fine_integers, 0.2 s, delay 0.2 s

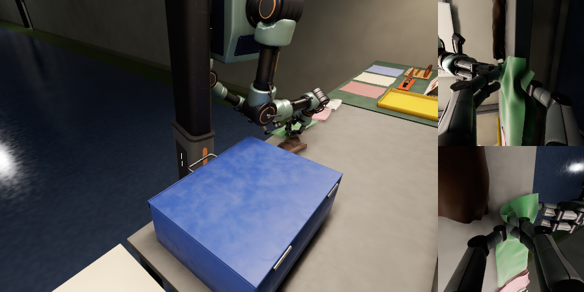R 370 -95 848, -1 48 -88, -25 85 47, 0, tips 0 -5 146, 12 4 148, -12 5 148. L 347 -17 827, 12 -97 -21, -3 21 -98, 35, tips 0 27 145, 12 -26 146, -12 -26 146. Base. Camera -511 -845 1458, 45 72 -54, 85 -53 0
37040,-9530,84816,-3855,29651,7615,0,0,-549,14643,1152,438,14814,-1151,491,14762,34670,-1747,82743,-1454,23828,-19231,3520,0,2677,14523,1151,-2553,14638,-1151,-2553,14632,0,0,0

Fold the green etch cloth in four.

37072,-9594,84741,-3856,29651,7615,0,0,1196,13800,1152,-1085,14083,-1152,-937,14116,34408,-563,82822,-1454,23821,-19238,2359,0,1807,14392,1152,-1817,14524,-1151,-1853,14518,0,-15,4
